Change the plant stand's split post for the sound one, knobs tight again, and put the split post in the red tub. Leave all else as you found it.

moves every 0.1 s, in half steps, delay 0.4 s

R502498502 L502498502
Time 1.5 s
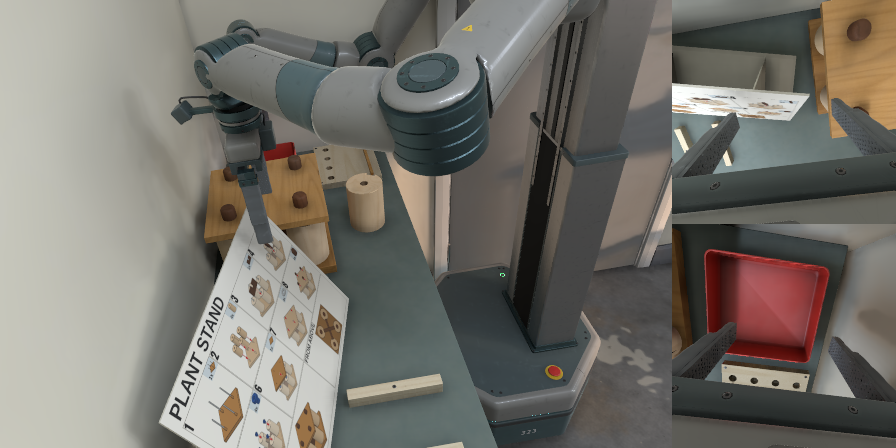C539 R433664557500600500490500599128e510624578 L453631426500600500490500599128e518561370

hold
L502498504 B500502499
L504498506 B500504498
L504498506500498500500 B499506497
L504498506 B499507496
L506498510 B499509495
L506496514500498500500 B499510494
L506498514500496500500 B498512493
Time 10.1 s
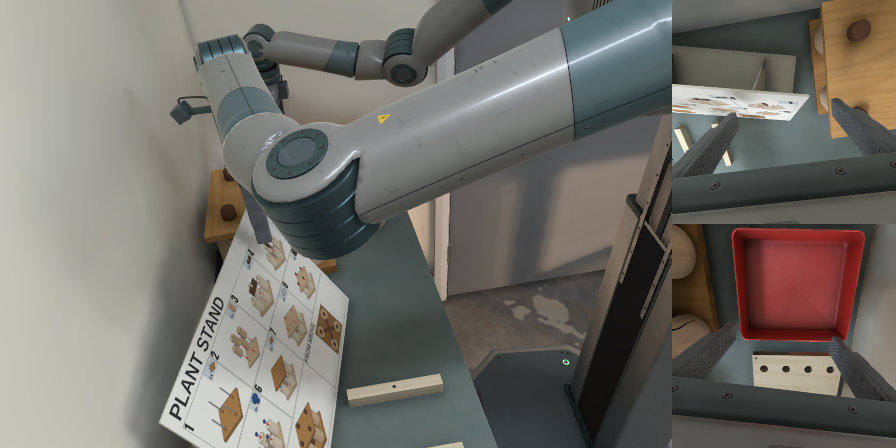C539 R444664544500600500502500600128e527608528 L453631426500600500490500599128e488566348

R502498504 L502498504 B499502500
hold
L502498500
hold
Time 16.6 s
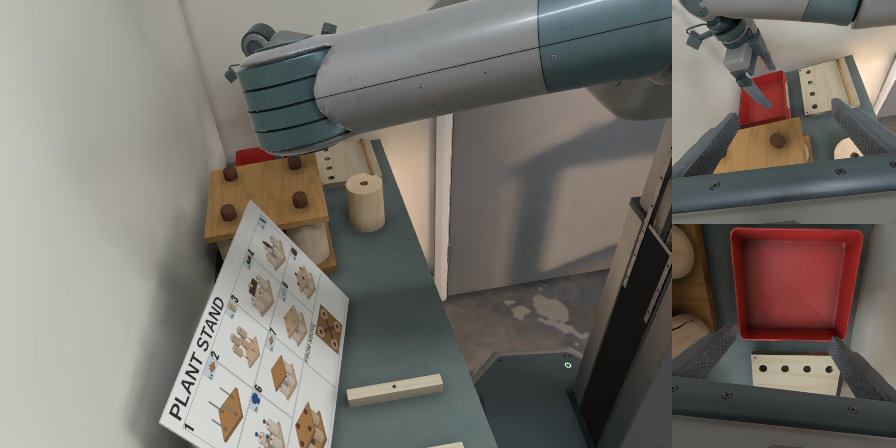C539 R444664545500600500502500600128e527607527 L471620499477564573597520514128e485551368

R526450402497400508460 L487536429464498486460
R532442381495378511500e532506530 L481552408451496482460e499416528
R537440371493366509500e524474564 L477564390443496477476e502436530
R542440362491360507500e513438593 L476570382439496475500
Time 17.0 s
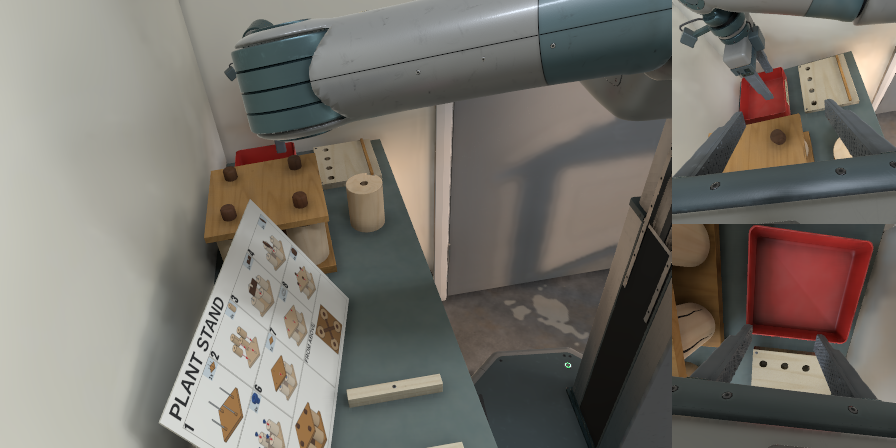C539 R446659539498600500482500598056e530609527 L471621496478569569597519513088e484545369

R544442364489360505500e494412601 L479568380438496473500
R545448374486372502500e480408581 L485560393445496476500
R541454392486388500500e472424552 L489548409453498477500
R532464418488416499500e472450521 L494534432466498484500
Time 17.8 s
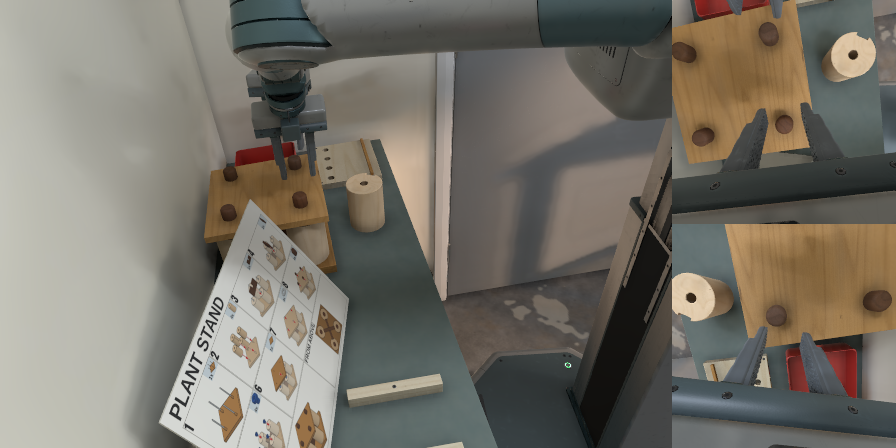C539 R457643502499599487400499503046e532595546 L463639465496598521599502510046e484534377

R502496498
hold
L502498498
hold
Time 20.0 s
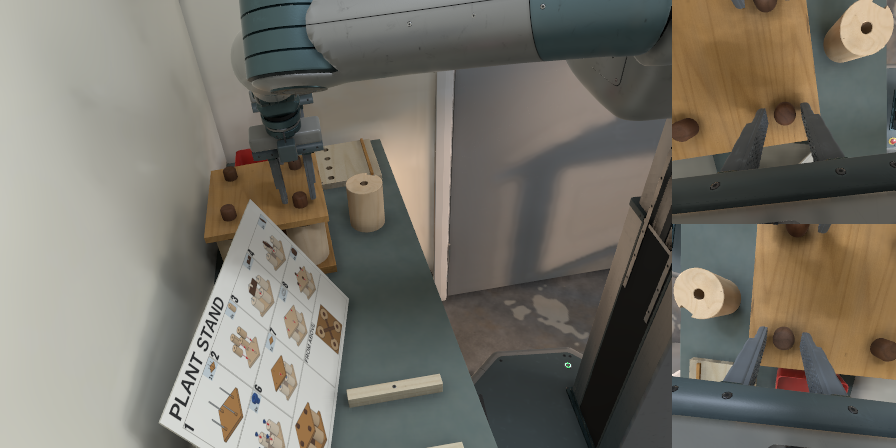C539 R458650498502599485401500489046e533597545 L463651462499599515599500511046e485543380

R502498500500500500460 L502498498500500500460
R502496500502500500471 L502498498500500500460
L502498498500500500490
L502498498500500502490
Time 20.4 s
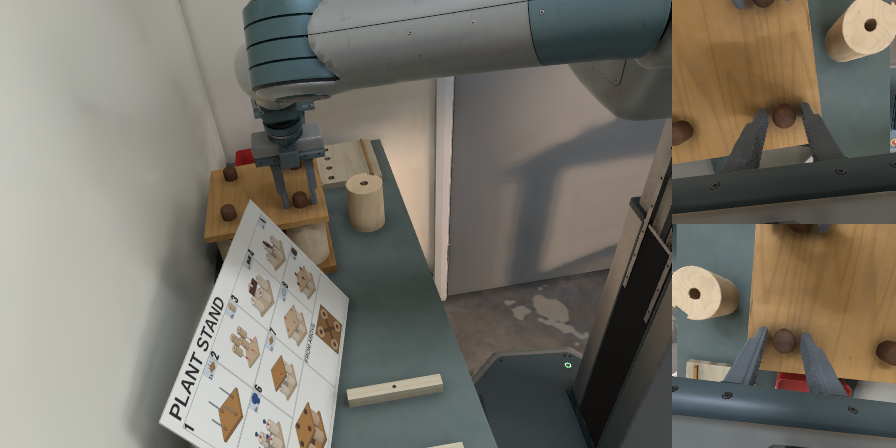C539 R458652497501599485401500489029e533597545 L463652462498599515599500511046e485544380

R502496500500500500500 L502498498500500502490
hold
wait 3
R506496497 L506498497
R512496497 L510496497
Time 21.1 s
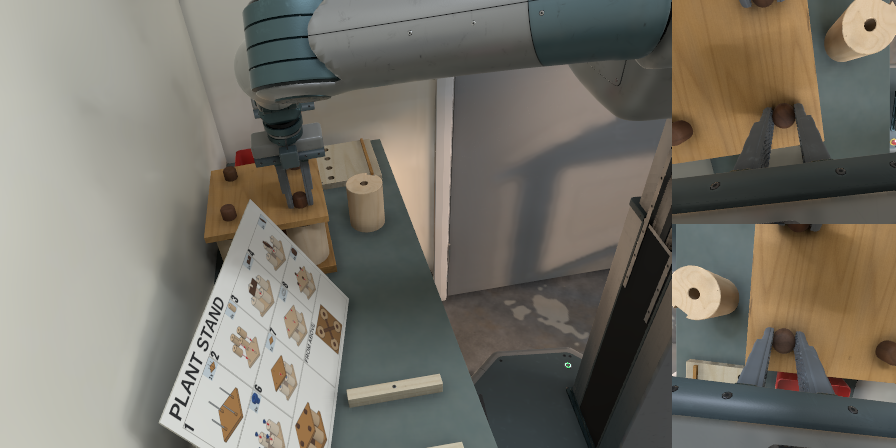C539 R458652498501599485401500489029e533597545 L463652462499599515599500511029e485544380

R522496495 L520496496e500492500
R533496492 L531496492e500488496
R543496491 L541496491500500500500e500486496
R547496488 L549496488
R545496489 L547496488
R541496489 L543496489
R533496492 L535496492
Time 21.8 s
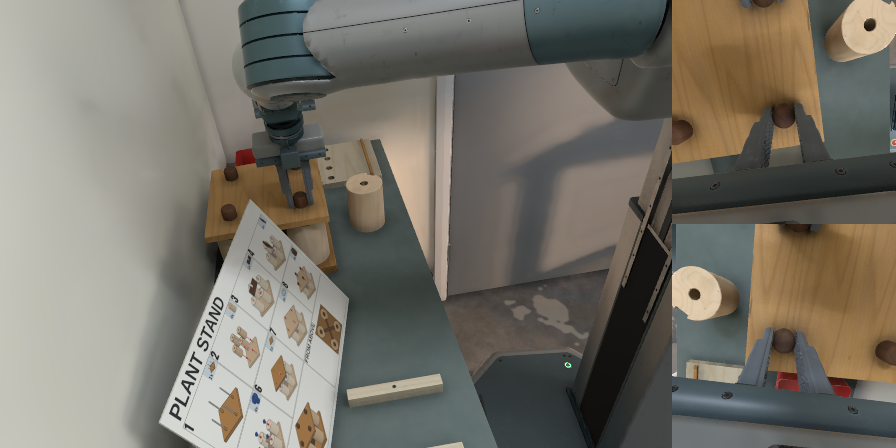C539 R460652497501599485401499490029e536597547 L464652462498599515599500511029e485542379

R525496493 L527496493
hold
hold
hold
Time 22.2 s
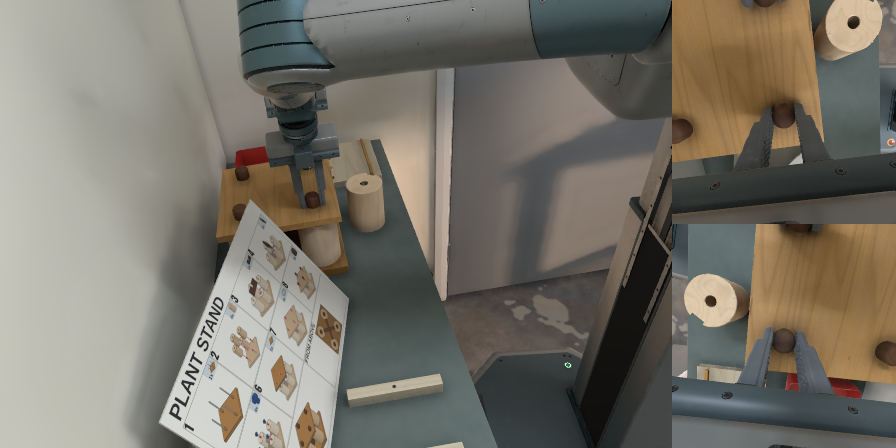C539 R466652496501599485401499490029e539599549 L471652460498599515599500511029e485540378

R507496495500500500517 L510496497500500500517
hold
hold
hold
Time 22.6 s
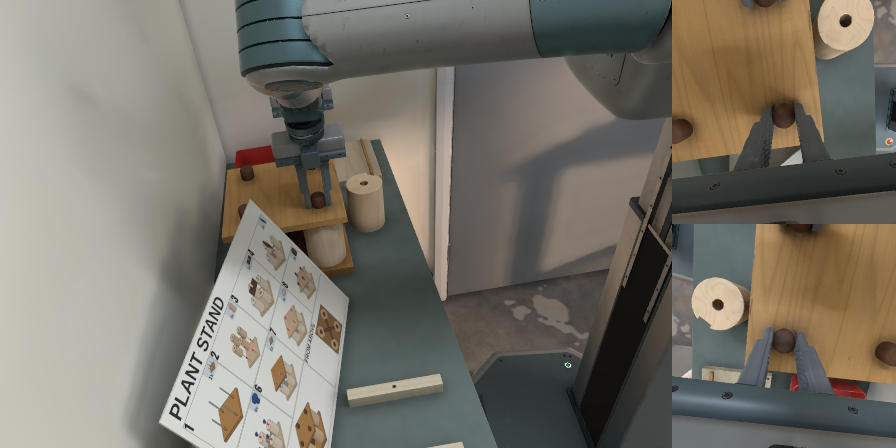C539 R468652496501599485401499489029e540599549 L473652460498599515599500511029e485539378

R500498500 L502500498
R500486498
R502472498
R502448498
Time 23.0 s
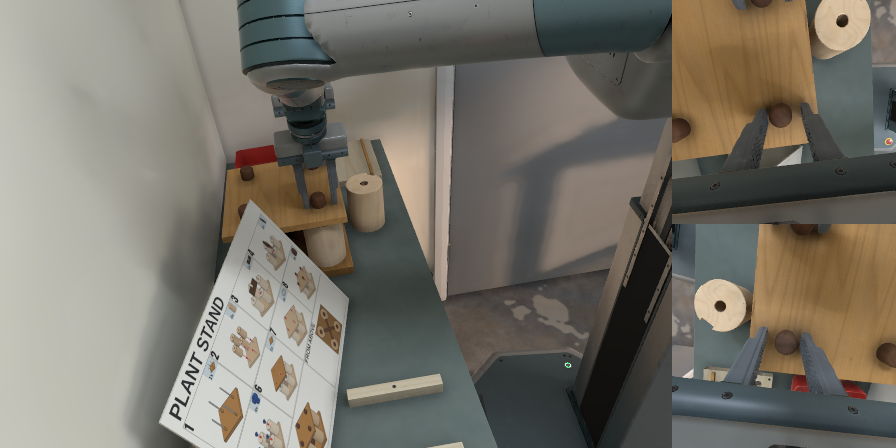C539 R469652495501599485401499490046e540599549 L474652460498599515599501511046e485539378

R502434498500504500500e477468511
R494434499502522500500e473462513
R486446498502548500500e476472505
R471462495504582500500
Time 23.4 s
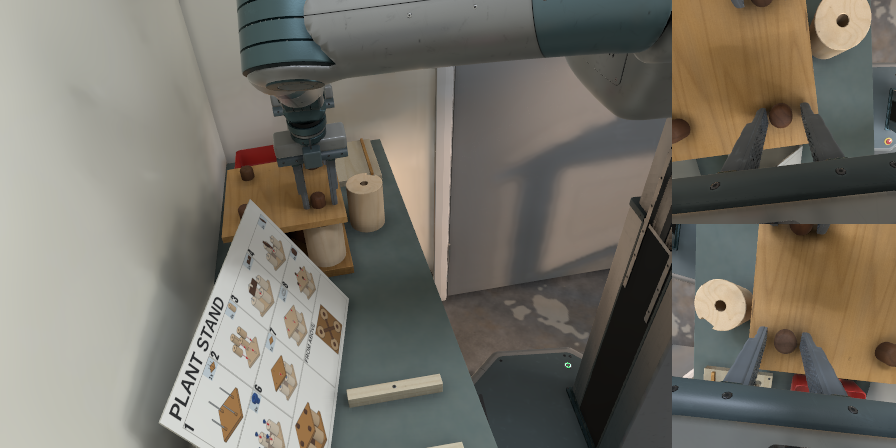C539 R469650495501599485401500489046e539598549 L474652460498599515599500511046e485539378

R463474494504608498500
R459482493504626498500
R457488495504632498500
R459494493504634498500
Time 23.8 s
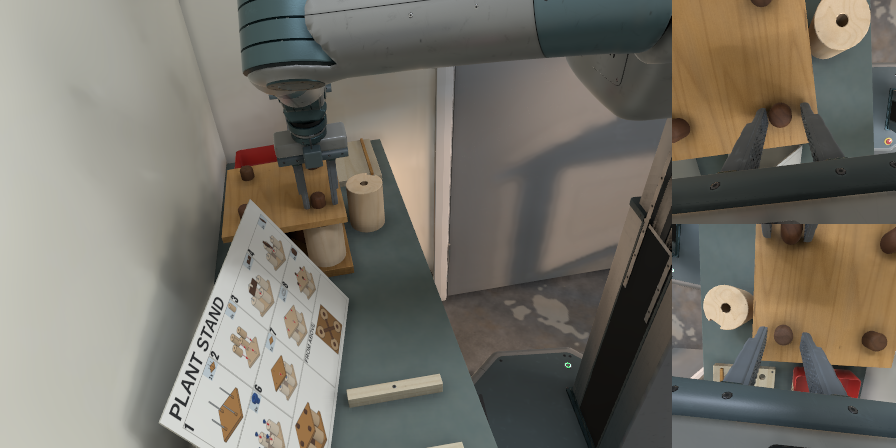C539 R467640496499599486400500504046e536593551 L474652460498599515599500511046e485539378

R459496495504632498500e464514454
R461500495503632496500e457480477
R461500495502634496500e447446498
R461500497502636496500e446436501
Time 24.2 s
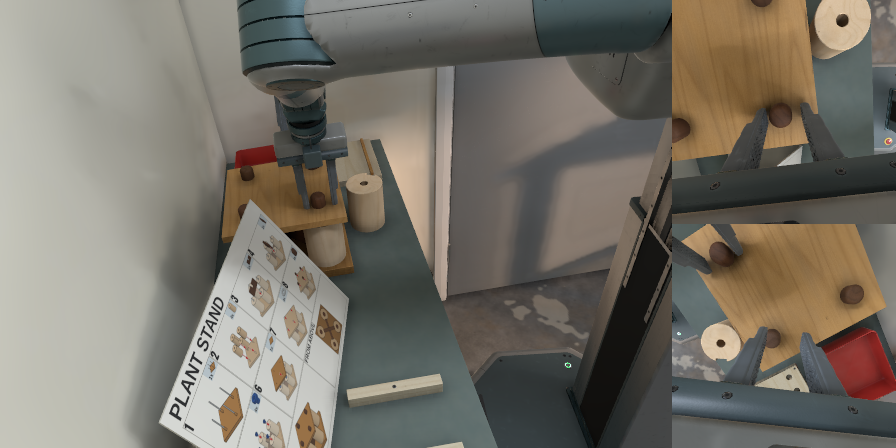C539 R460638495492599491425500566046e533597544 L474652460498599515599500511046e485539378

R463502496500636496500e446448488
R463502496500636496500e452468473 L502488498
R463502492498636496500e454476467 L502474498
R463502492498636496500e457486459 L502450498
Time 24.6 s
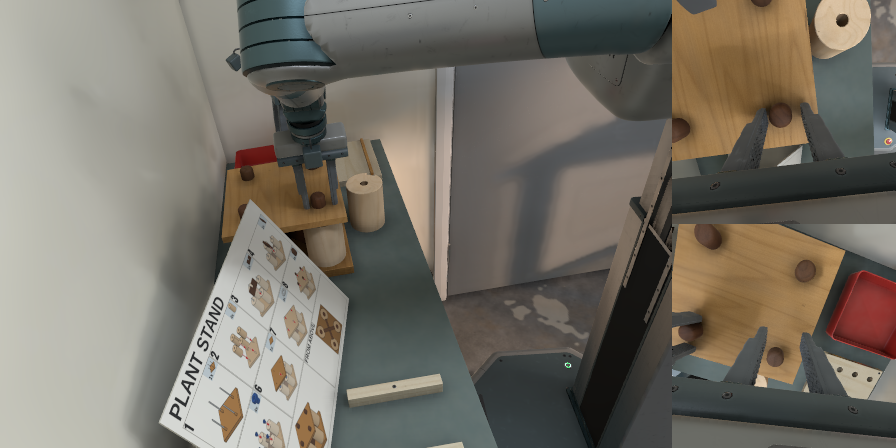C539 R454638494491600499489500599046e526592542 L474652460498599515599500511046e485539378

R463504490496636497500e461488458 L504434498500502500500
R463502490496636498500e465490458 L504430498498522500500
R463502490496636500500e468498453 L506438497496548498500
R463502490496636500500e472506449 L506458497494580501500
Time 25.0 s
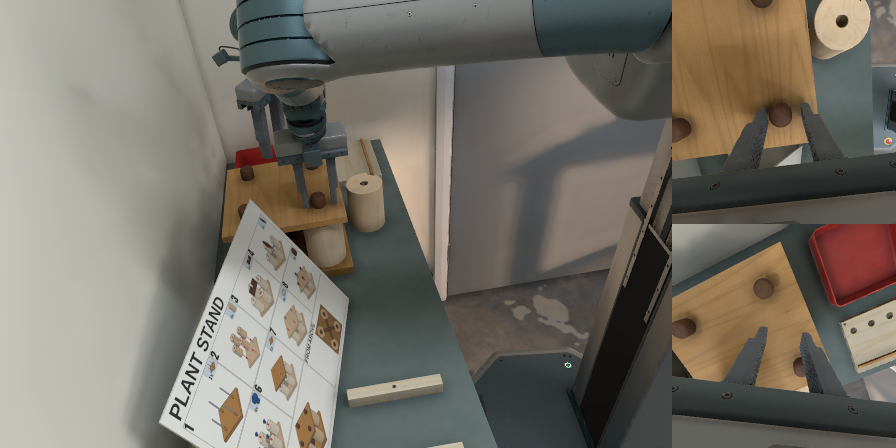C539 R447639494495600504561500580046e518588538 L473650460498599515599500511046e484537377

R463504490496636500500e475514445 L506474497492606501500
R462506488496632502500e479516444 L506490497492622503500
R465504490496624502500e482514448 L506498497492630503500
R473502491498600502500 L503502496493632505500
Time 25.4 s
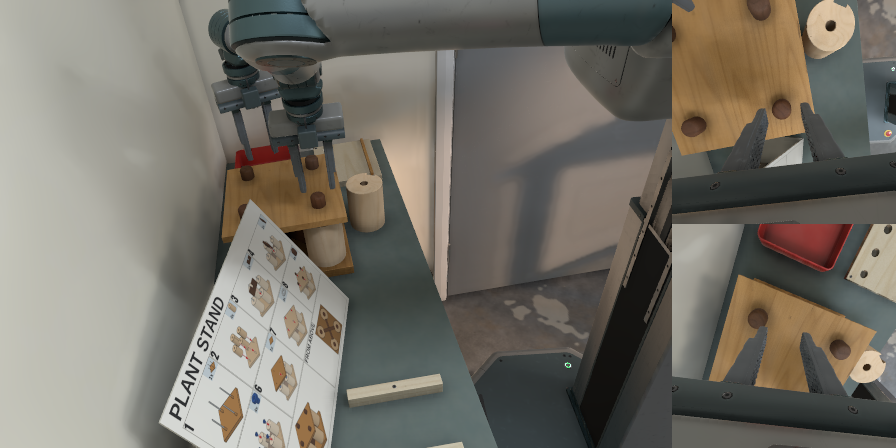C539 R441639493500600504599499516046e513587531 L474640460500599514600500496046e484532376

R481500492498574502500 L503506496495632507500e505522526
R489498495500542502500 L502508496497632508500
L502510496497632510500
R500498498500506502500 L500508498499628510500e504512514
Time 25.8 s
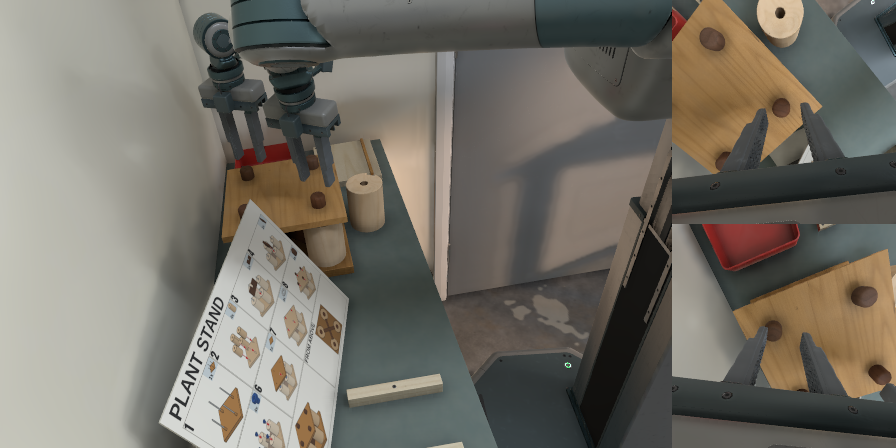C539 R434641491501600500584499447046e511589523 L474638460506600507577500436046e485535379

L500508498501622510500e502510514
L500506498501600508500
L500504498501574506500
L500500498500544504500
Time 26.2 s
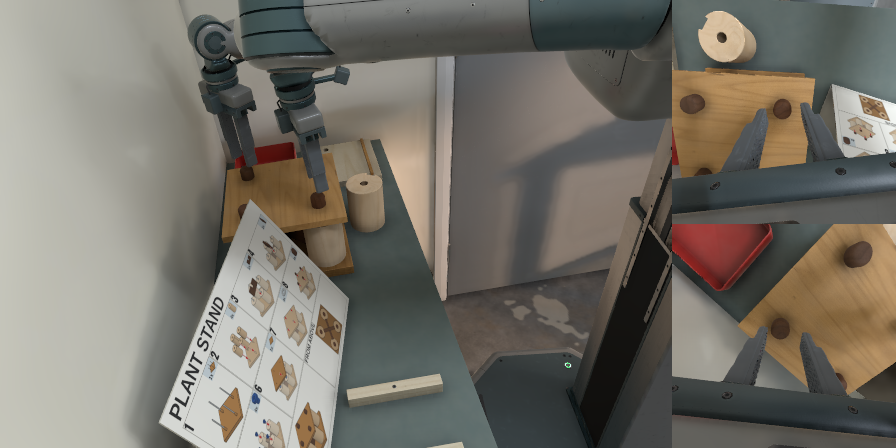C539 R432641491501600500568499427046e510590521 L474640459505600501514500401046e485538382

hold
hold
hold
hold
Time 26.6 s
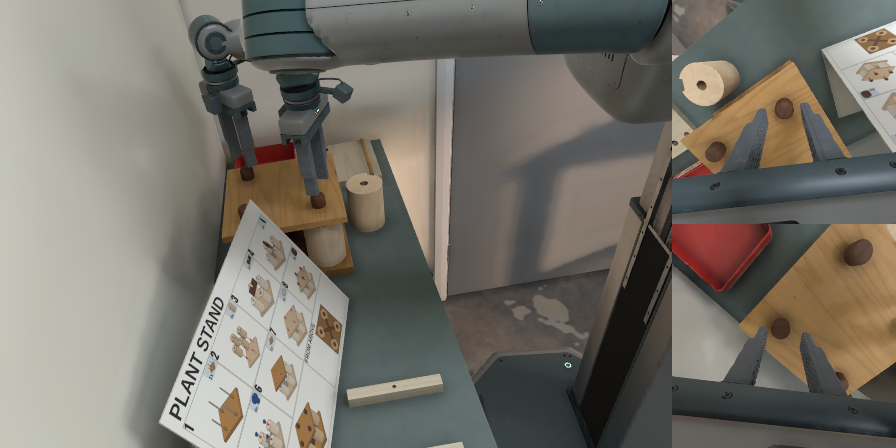C539 R432641491500600500568500427046e510591521 L474641459500600500461500408046e485538383

R502506502 L500508500
R500518504 L498520500
R498538504 L498540500
R498554502 L498556500
R500556500 L500556500
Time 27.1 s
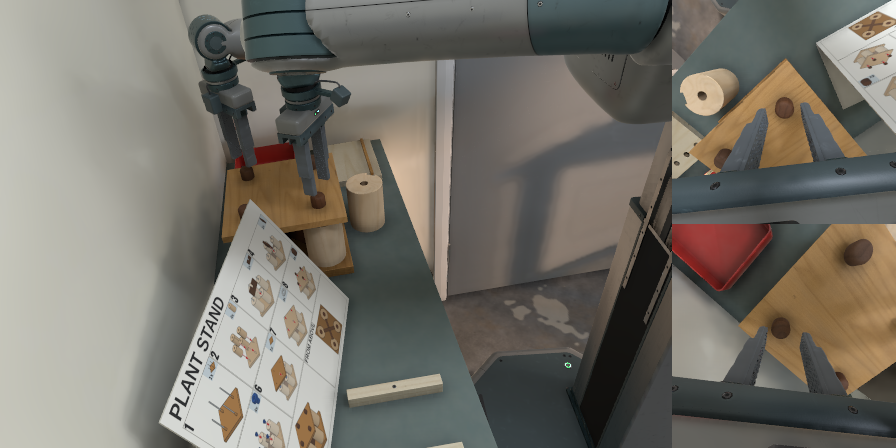C539 R432641491500600500568500427046e510591521 L474641459500600500455500411046e485538383

R502546500 L502544500
R504526498 L502524498
R504510498500500500460 L504510498500500500460
R504500498500500500460 L504502498500500500460
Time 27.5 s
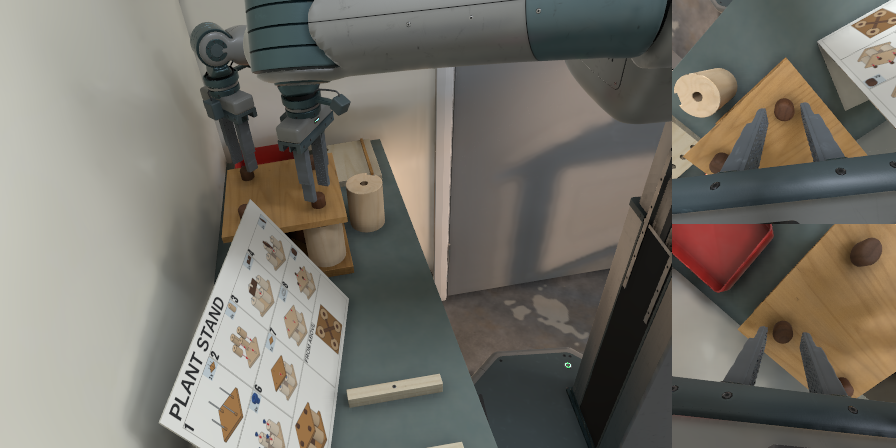C539 R431647492500600499568499427046e511593520 L473648460500600499455500411046e486544384

R502498498500500500466 L502500498500500500460
hold
hold
R503496496500494500500 L502498500502494500500
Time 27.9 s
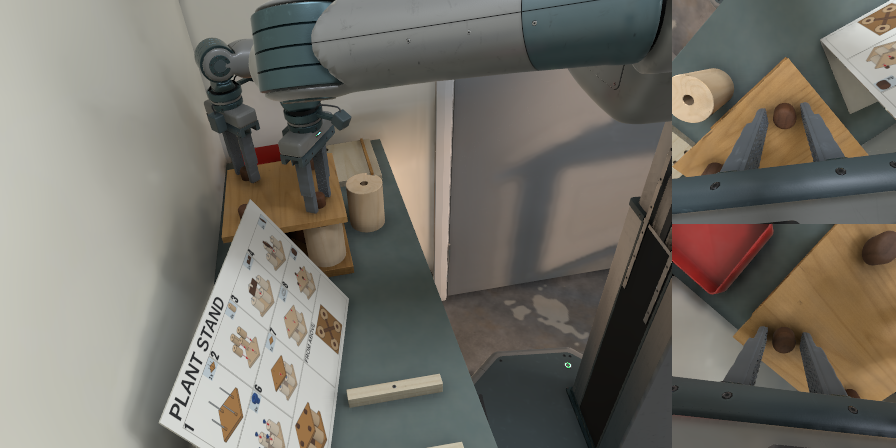C539 R431652492500600500568499427029e512595519 L473652460500600499455499410029e486547385

R503496496500488500500 L502498500502488500500
R503496496500476500500 L502498500502474500500e500500504
R503496496500462500500 L502498500502462500500
R503496496500440500500 L502498500502440500500
R504496498500418500500 L502498500502418500500
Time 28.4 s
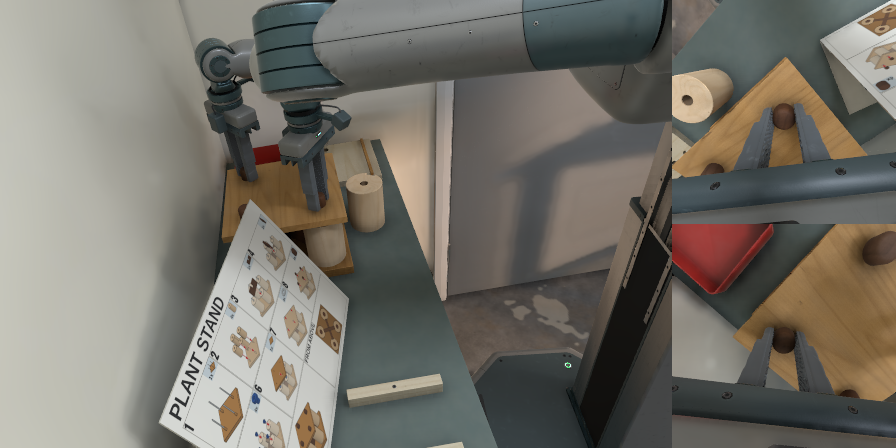C539 R431652492500600500570499428029e512595520 L473652460500600499457499410029e486547385

R504496498500392502500e490474517 L502498500502392500500e500500504
R504496498500370502500 L502498500502370500500
R504496498500358502500 L502498500500358502500
R504496498500352500500 L502498500500352502500e501500506
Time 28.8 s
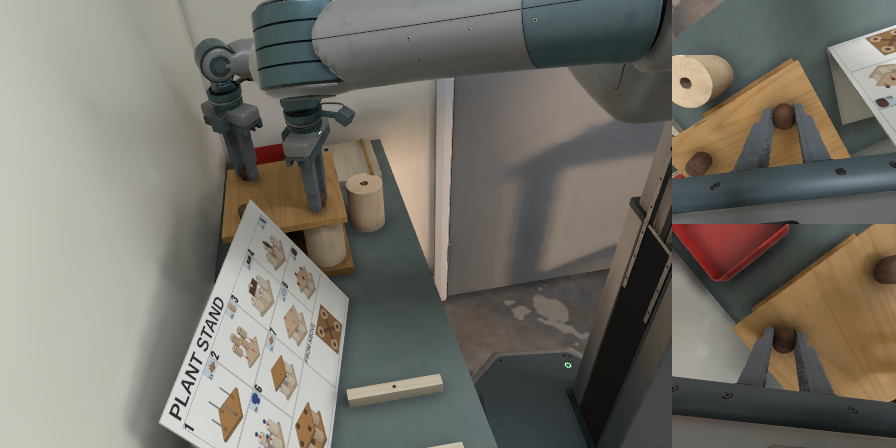C539 R431652492501600500587499450029e511593521 L473652460500600499484499401029e486546385

R503496496500352500500 L502498498500352502500
R503496496500350500500e488468514 L502498498500352502500e501494506
R503496496500350500500 L502498498500352502500
R503496496500350500500 L502498498500352502500e501494510
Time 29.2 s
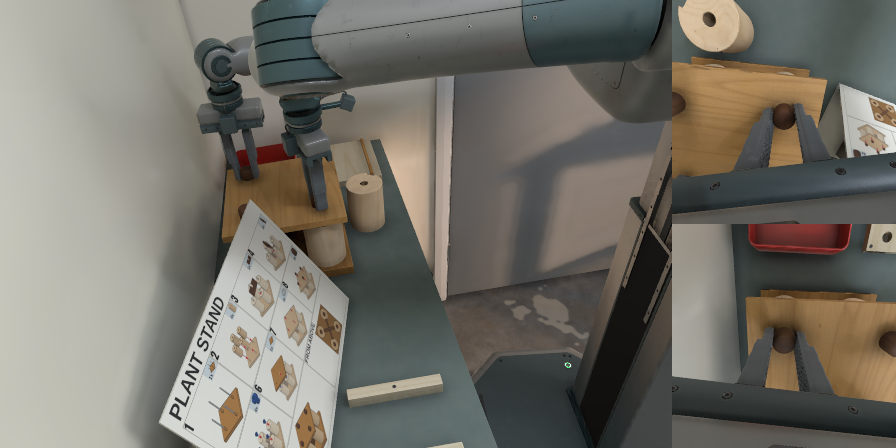C539 R431652492500600500598500521029e510589525 L473652460501600500555499416029e486545385

R504496498500352500500 L504498498500350502500
R504496498500352500500e491472507 L504498498500350502500e501492510
R504496498500352500500 L504498498500350502500
R504496498500352500500 L504498498500352500500e503490510
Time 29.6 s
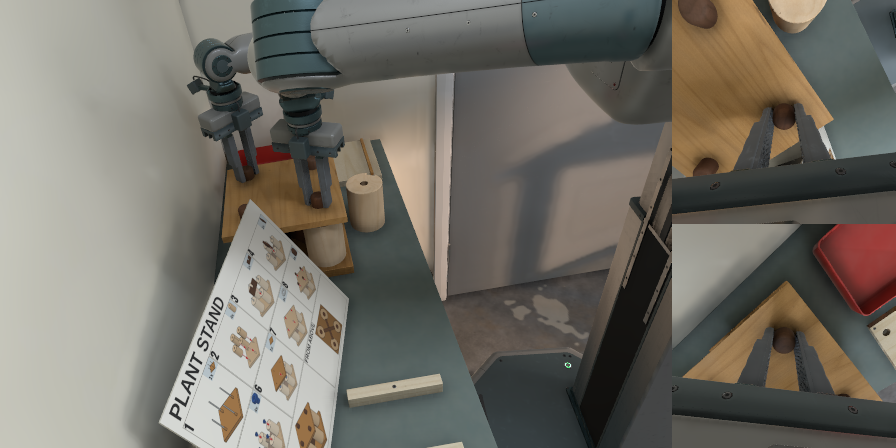C539 R431652492500600500550500587029e509584528 L473652460500600500599500483029e486544386

R504496498500352500500 L504498498500352500500
R504496498500350500500 L504498498500352500500e502494514
R504496498500350500500e490480503 L504498498500350500500
R504496498500348500500 L504498498500348500500
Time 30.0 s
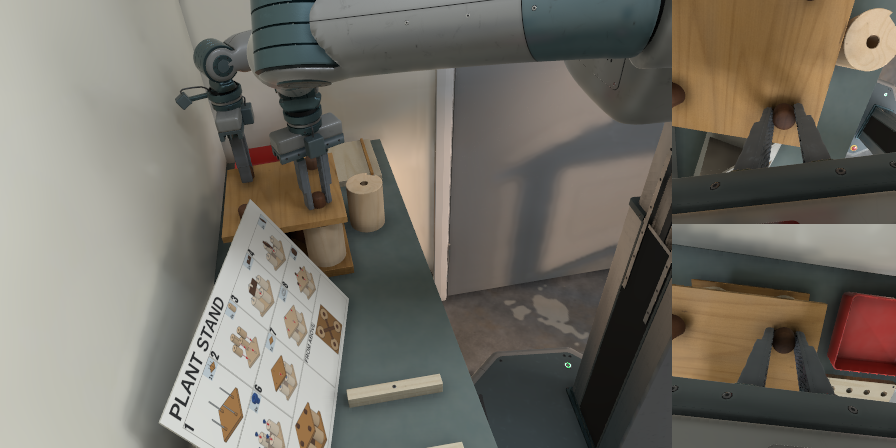C539 R431652492500600500471500596029e508580530 L473652460500600500579500561029e486542386

R504496498500346500500 L504498498500346500500
R504496498500344500500 L504498498500344500500e504490514
R504496498500344500500 L504498500500344500500
R504496498500344500500 L504498500500344500500
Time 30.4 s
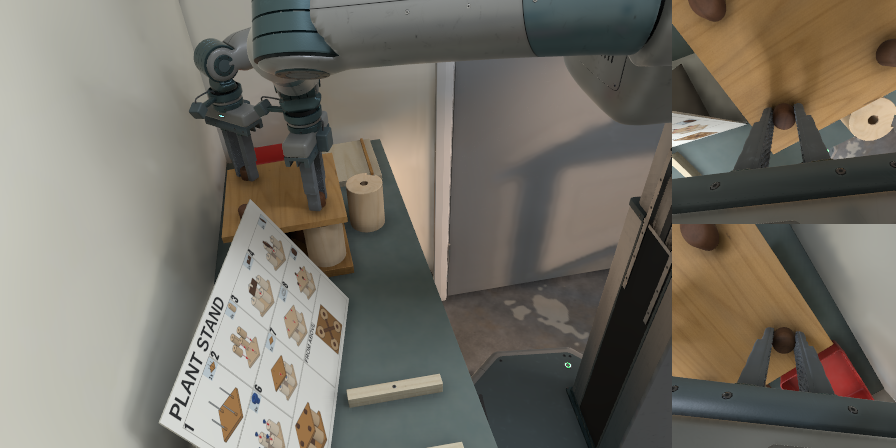C539 R431652492500600500410500543029e507577531 L472652460500600500508500600029e487540388

R504496498500362500500 L504498500500362500500e504492518
R504496498500406500500 L504498500500406500500
hold
hold
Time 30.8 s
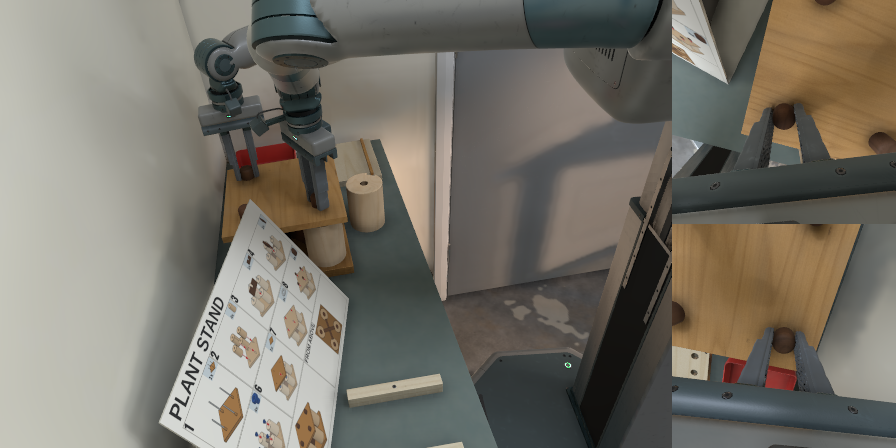C539 R431652492500600500409500459029e507574532 L472652460500600500429500571029e487537389

hold
hold
R502496498500544500510 L504498500500546500510e496534484
R502496498500590500500e495506489 L504498500500592500509
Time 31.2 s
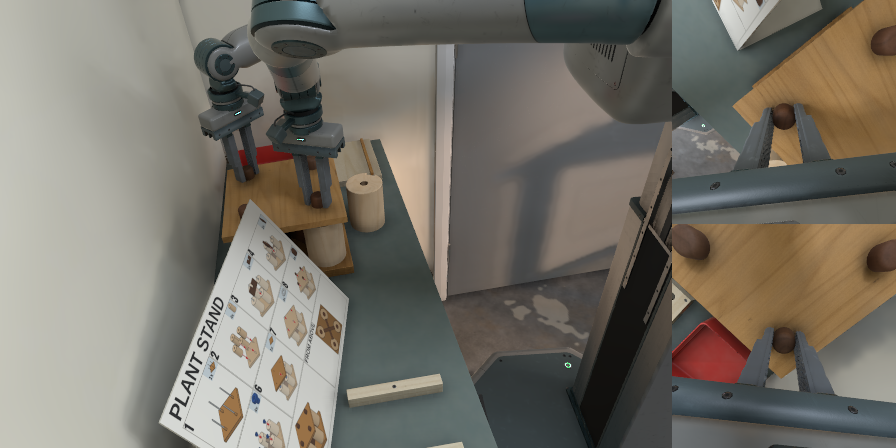C539 R431652492500600500433500426029e506573533 L473652460500600500407500537029e487536391

R502498498500630500500 L502498498500630500500
R502498498500644500500 L500498496500642500500
R502498498500646500500 L500498496498646500500e499526494
R502498498500646500500 L502500498498646500500
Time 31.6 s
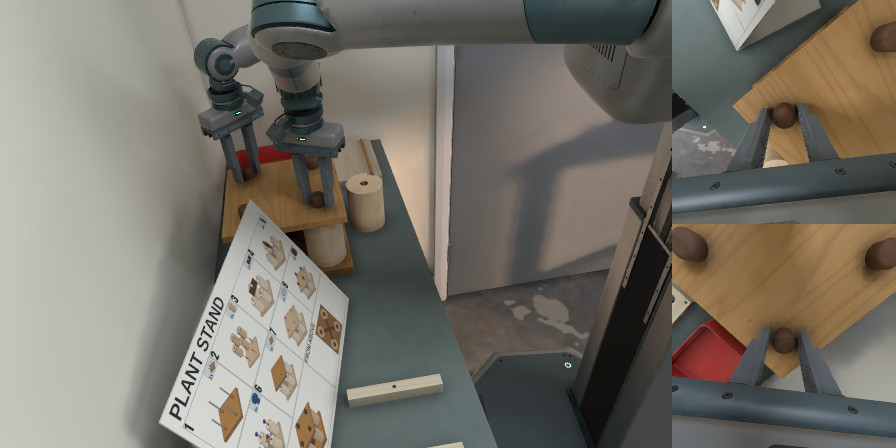C539 R432652492500600500421500439039e506573533 L473652460500600500415500553038e487538389

R504498498500646500500 L502498498500648500500e500516500
R504498500500648500500 L504498500500648500500
R504496498500648500500 L504498498500648500500
R504498498500648498500e498518482 L504498498500648500500e502514498
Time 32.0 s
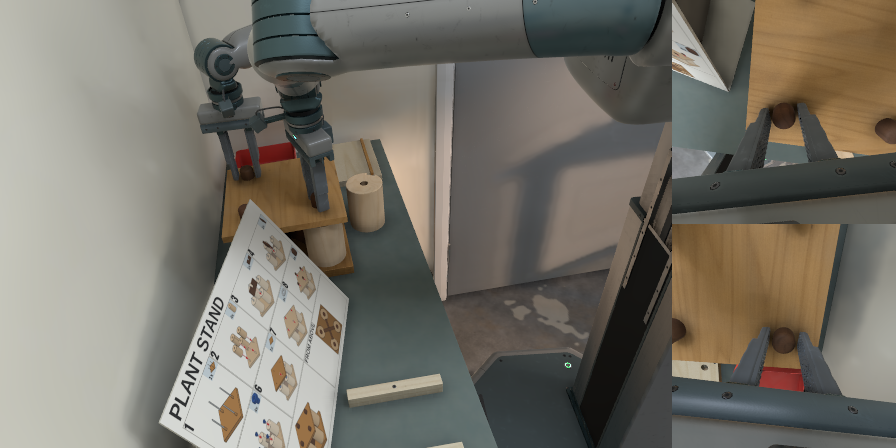C539 R431652492500600500401500514039e507576532 L473652460500600500479500598038e487542387

R502496498500648500500 L502498498500648500500
R502498498500648500500 L502498498500648500500
R504498498500648500500 L502498498500648500500e502512496
R502498498500646500500 L502498498500646500500
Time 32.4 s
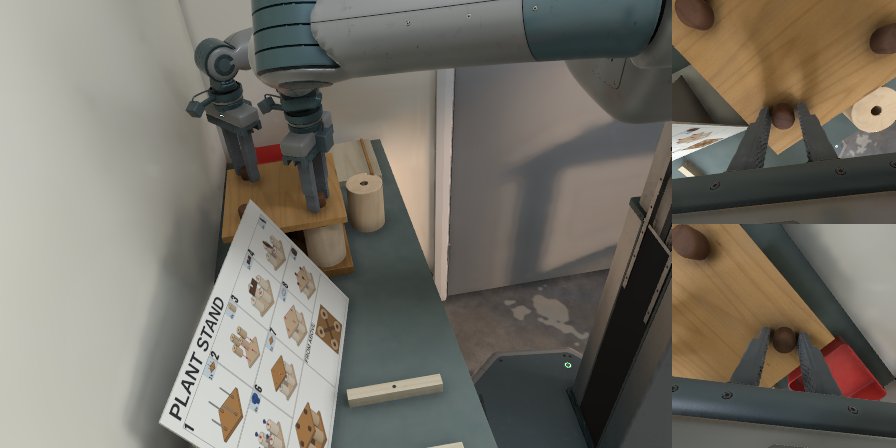C539 R431652492500600500443500582039e508579530 L473652460500600500557500582038e486544386

R504498500500646500500 L502496498500646500500e502506498
R504498500500646500500 L504498498500646500500
R504498498500648500500e500524480 L502498498500648500500e500508500
R502496498500648500500 L502498498500648500500
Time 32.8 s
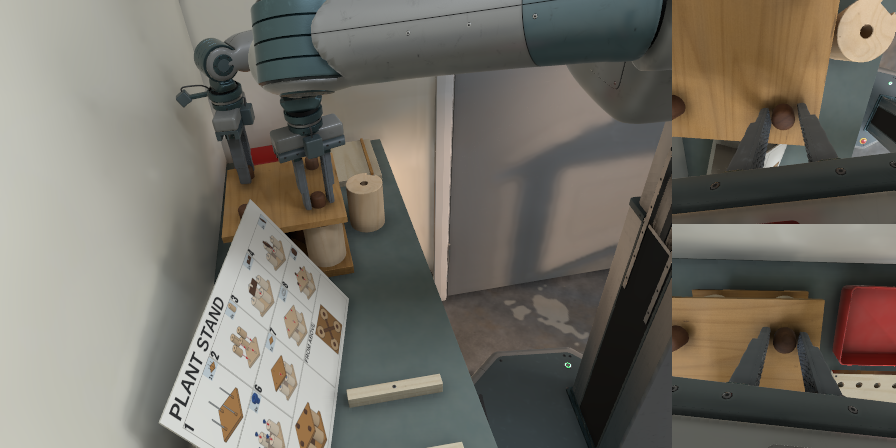C539 R431652492500600500522500598039e509582528 L473652460500600500599500514038e486545385

R502496498500648500500 L502498498500648500500e502508498
R502498498500648500500 L502498498502648500500
R504498498500648500500 L502498498502648500500e500508502
R504498498500632500461 L502498498500632500462
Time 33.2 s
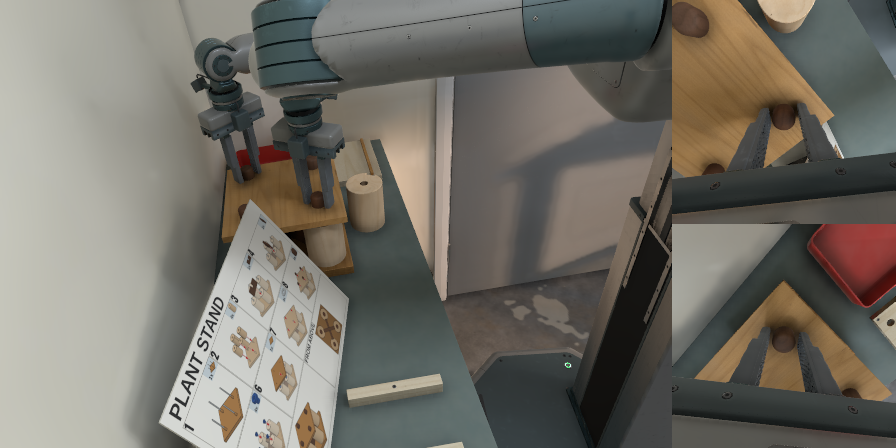C539 R431652492500600500586500551039e510587526 L473652460500600500578499438038e486546385

R504498498502556500500 L502498498500556502500
R502496498500468500500e490486501 L502496498500468502500e500502504
R504496498500396500500 L502496498500396502500
R504496498500364500500 L502496498500364500500e501498506
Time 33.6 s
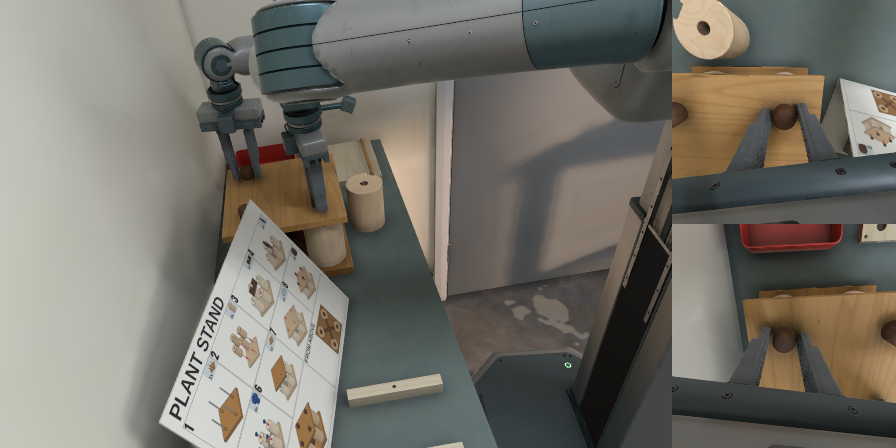C539 R432652492500600500596500473036e511591523 L473652460501600500509500400029e486547384

R504496498500354500500 L502496500500354500500
R502496498500352500500 L502496498500354500500e501494508
R502496498500352500500 L502496498500354500500
R502496498500352500500 L502496498500352500500
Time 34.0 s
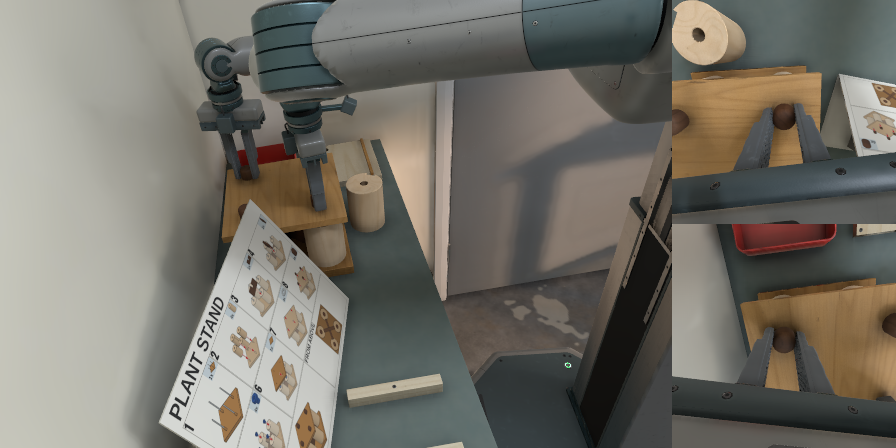C539 R431652492500600500600500504029e510589524 L473652460500600500540500408029e486547384

R502496498500354500500 L502496498500352500500e501498506
R502496498500354500500 L502496498500352500500
R502496498500352500500e489470507 L504496498500352500500
R502496498500352500500 L504496498500352500500
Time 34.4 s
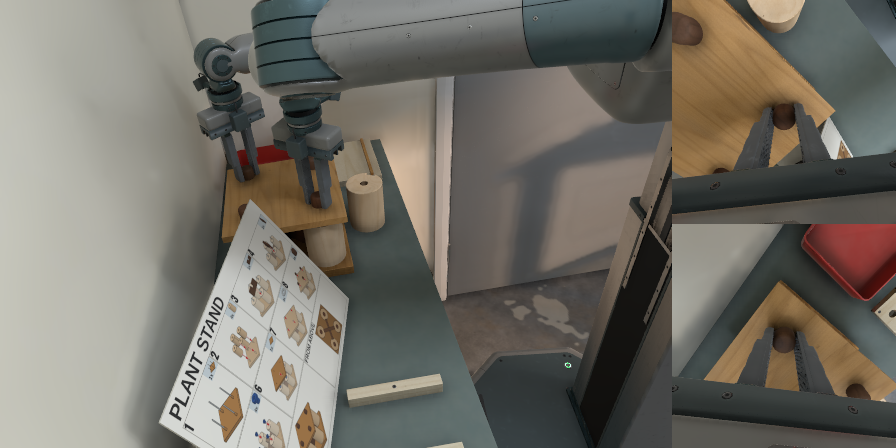C539 R431652492500600500565500576029e509585527 L473652460500600500594500466029e486545385

R502496498500352500500 L504496498500352500500e501494510
R502496496500352500500 L504496498500352500500
R502496496498352500500 L504496498500354500500
R502496496498352500500 L504496498500354500500e501496512
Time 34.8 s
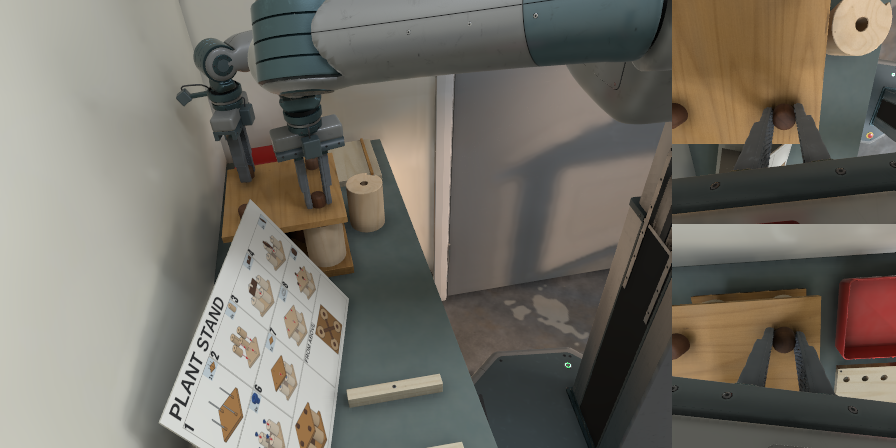C539 R432652492500600500489500599029e508581529 L473652460500600500589500546029e486544385

R502496496498354500500 L504496498500354500500
R502496496498354500500 L504496498500352500500e502492516
R502496496500352500500e490478499 L504496500500352500500
R502496496500352500500 L504496500500352500500
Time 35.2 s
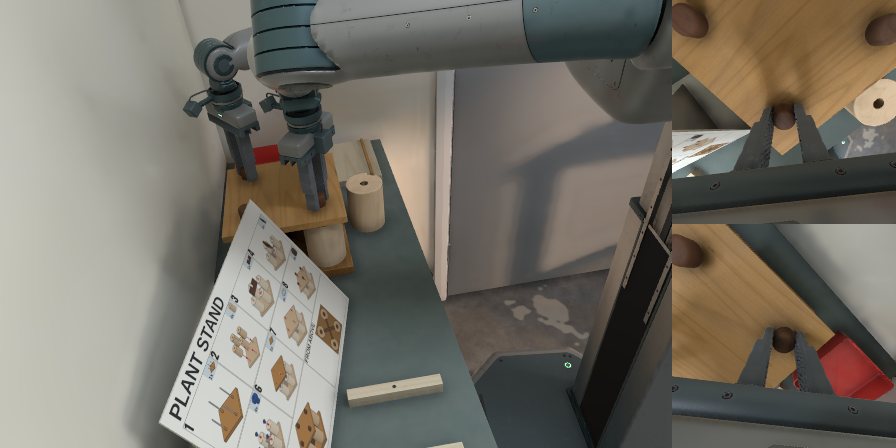C539 R431652492500600501420500559029e507577531 L472652460500600500528500596029e486543386

R502496496500352500500 L504496500500352500500
R503496496500360500500 L504496500500360500500e503494512
R503496496500398500500 L504496500500398500500
R503496496500442500500 L504496500500442498500
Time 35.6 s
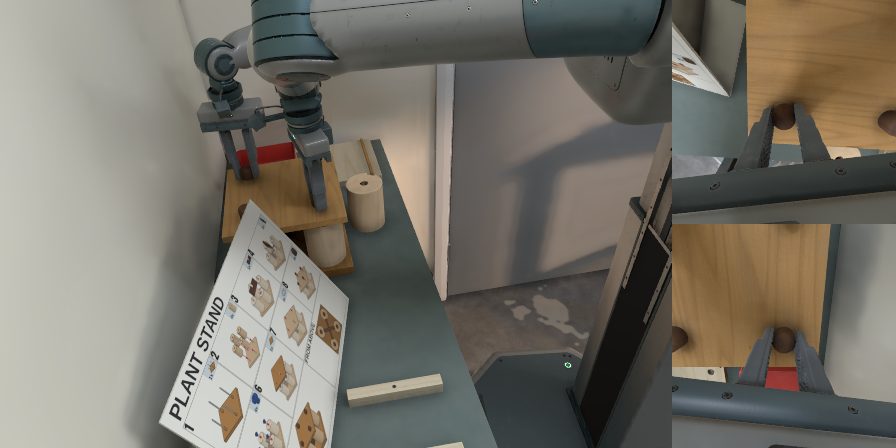C539 R431652492500600500402500482029e507574532 L472652460500600500449500586029e487541387

hold
hold
hold
hold
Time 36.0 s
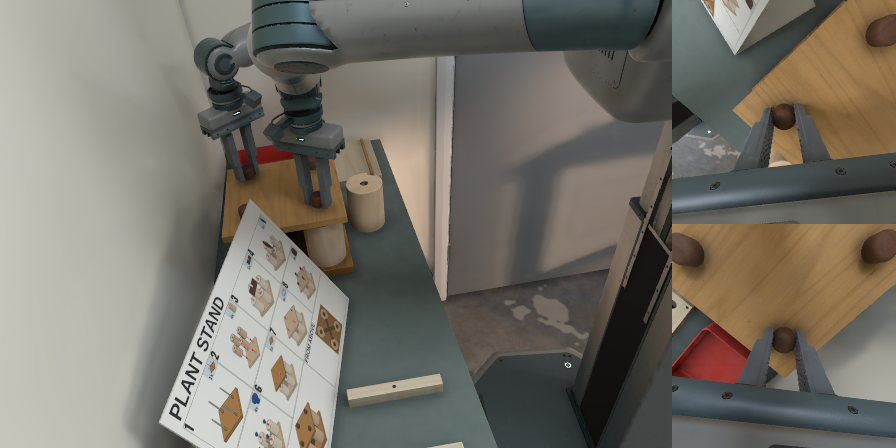C539 R431652492500600500431500427029e506572533 L473652460499600500408500539029e487539388

R503496496500546500510 L504498500500546500510
R503496496500592500509 L504498500500592500509e500516498
R503496496500630500500 L504498498500630500500
R504498498500644500500e499518488 L502498496500644498500e499518494
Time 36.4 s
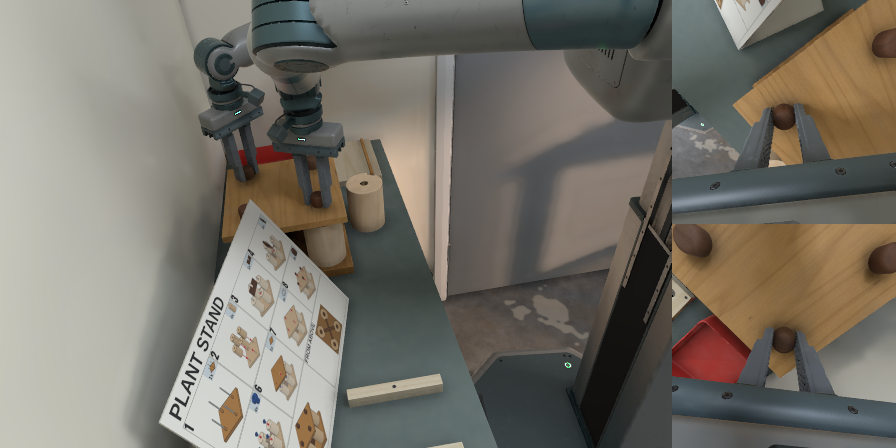C539 R431652492500600500433500425029e506572533 L473652460500600500407500536029e487539388

R502498498500648500500 L502498496500646498500
R502498500500648500500 L500498498500648500500
R502498500500648500500 L502498498500648500500e500518498
R502498500500648500500 L502498498500648502500
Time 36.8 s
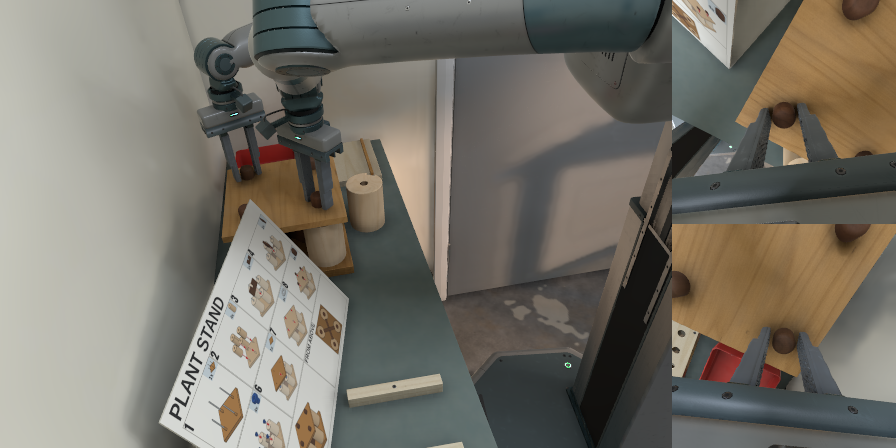C539 R432652492500600500404500474038e507574532 L473652460500600500442500581038e487541387

R502498498500648500500e498518484 L504498498500648500500e502512500
R504498500500648500500 L504498498500646500500
R502496498500646500500 L502498498500646500500e500514502
R504496498500646500500 L502498498500646500500
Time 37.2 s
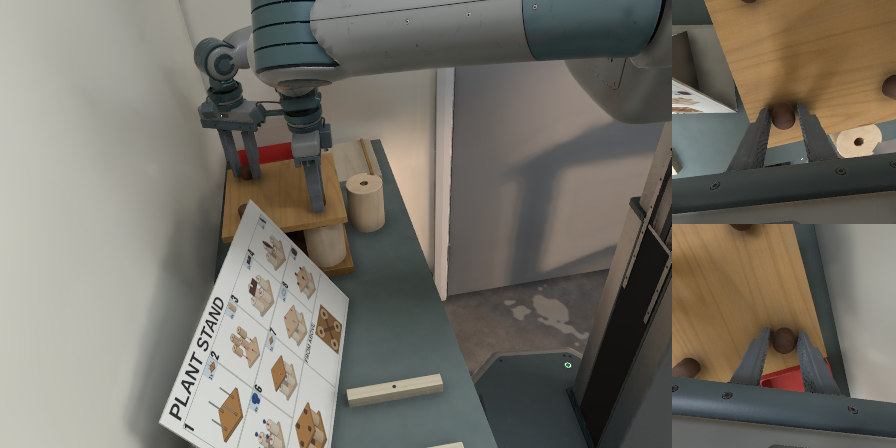C539 R431652492499600500415499553038e507577531 L473652460500600500520500598038e486543386

R504498498500646500500 L502498498500648500500e502510498
R504498498500648500500 L502496498500648500500
R502498498500648500500 L502498498500648500500e502508500
R504498498500648500500 L502498498500648500500
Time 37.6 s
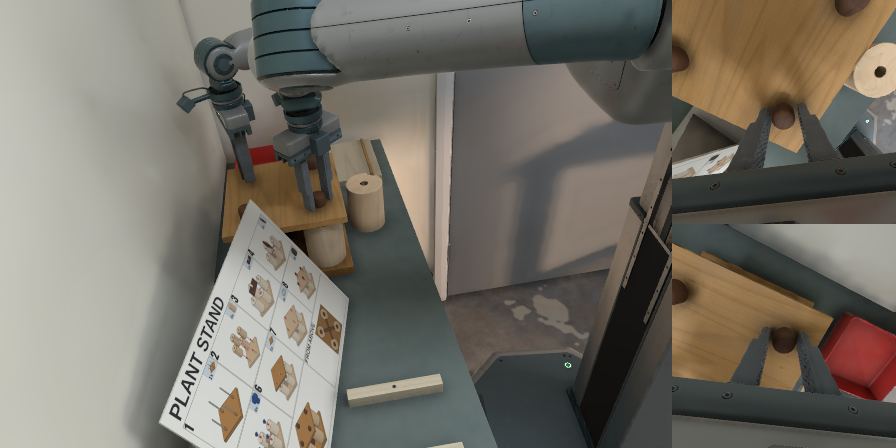C539 R431652492500600500481500598038e508580530 L473652460500600500585500553038e486544385

R502498498500648500500 L502498498500648500500
R504498498500646500500e499522478 L502498498502648500500e500510498
R502498498500646500500 L502498498502646500500
R504496498500646500500 L502498498502646500500
